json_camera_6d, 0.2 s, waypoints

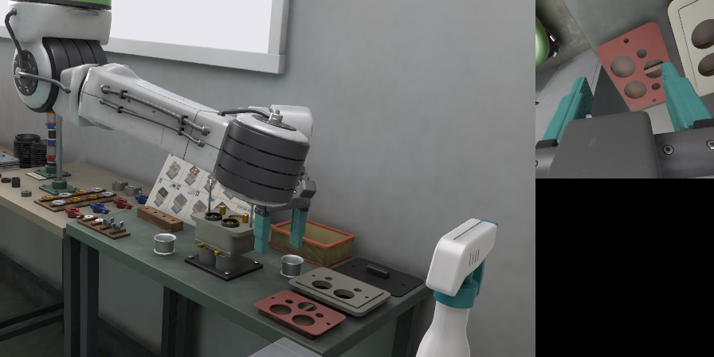R 21 122 1045, -9 97 24, 82 -7 57, 72. Base. Camera 1306, 8 -97 -24
{"arm": {"position": [0.021, 0.122, 1.045], "rotation": [-0.567, -0.247, 0.786, 0.819, -0.067, 0.570], "gripper": 0.072}, "base": [0.000, 0.000, 0.000]}

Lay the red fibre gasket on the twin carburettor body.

{"arm": {"position": [0.041, 0.164, 1.023], "rotation": [-0.738, -0.218, 0.639, 0.670, -0.124, 0.732], "gripper": 0.072}, "base": [0.000, 0.000, 0.000]}
